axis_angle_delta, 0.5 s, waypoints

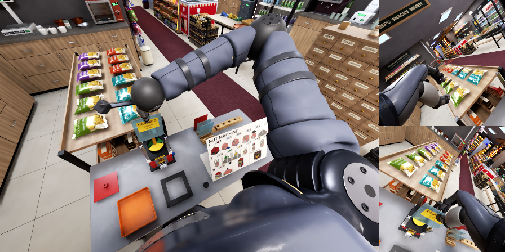R 480 -27 457, 5 8 -100, 100 -5 5, 0, tips 15 39 124, 23 53 126, 6 54 125, -10 42 57, -22 41 51. L 460 372 561, 52 -25 -82, -74 35 -57, 35, tips 15 -22 124, 24 -71 125, 7 -71 125, -10 -40 66, -22 -39 59. Base. Head -27 52. Camera 117 -31 824, 55 -28 -79, -45 -89 0

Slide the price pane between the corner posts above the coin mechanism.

right position: -0.1 0.1 -3.0; rotation: 0.90 -0.39 0.20 0.4; thumb: 0.1 0.8 -0.2; index: -0.1 -0.4 -0.1; middle: 0.0 -0.4 -0.2; ring: 0.0 -0.1 0.1; little: 0.0 0.0 0.0
left position: 0.0 -0.2 0.1; gripper: 3.4; thumb: 0.0 0.0 0.0; index: 0.0 0.1 0.0; middle: 0.0 0.0 0.0; little: 0.1 0.0 0.0
base: 0.0 0.0 0.0
